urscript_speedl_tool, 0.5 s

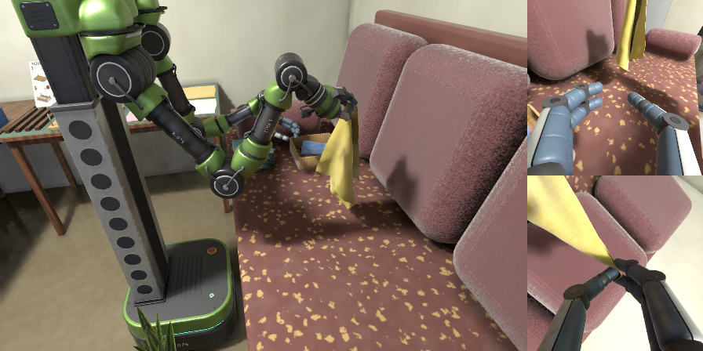R 226 331 844, 69 35 63, -27 -69 68, 0, tips 0 -4 146, 12 5 148, -12 3 147. L 77 539 1097, 62 31 -72, -76 0 -65, 34, tips 0 26 145, 12 -25 147, -12 -25 146. Base. Camera 1454, -3 55 84, 100 5 0

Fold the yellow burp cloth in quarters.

speedl(in_tool([0.000, 0.000, 0.000, 0.00, 0.00, 0.00]), a=5) # right
rq_move(255) # right
set_thumb([0.000, 0.000, 0.000]) # right
set_index([0.000, 0.000, 0.000]) # right
set_middle([0.000, 0.000, 0.000]) # right
speedl(in_tool([0.000, 0.000, 0.000, 0.00, 0.00, 0.00]), a=5) # left
rq_move(186) # left
set_thumb([0.000, 0.000, 0.000]) # left
set_index([0.000, 0.000, 0.000]) # left
set_middle([0.000, 0.000, 0.000]) # left
set_base([0.000, 0.000, 0.000])
